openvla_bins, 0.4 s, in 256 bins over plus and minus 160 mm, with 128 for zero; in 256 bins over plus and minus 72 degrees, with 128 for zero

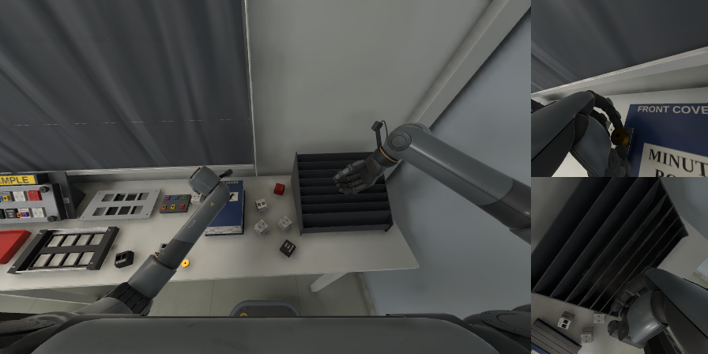R 249 10 600, -87 34 36, 50 54 68, 13, tips 17 32 123, 25 62 125, 6 61 125, -14 62 121. L -245 66 750, 2 63 78, 70 54 -46, 11, tips 16 -26 108, 25 -64 109, 6 -44 75, -13 -40 67. Base. Head 0 50. Camera 722, 0 -64 -77

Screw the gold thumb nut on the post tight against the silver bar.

128 128 128 128 128 128 36 128 128 128 128 128 128 128 128 128 128 128 128 128 127 129 128 159 166 19 128 124 127 128 130 127 128 128 128 128 128 128 128 128 128 128 128
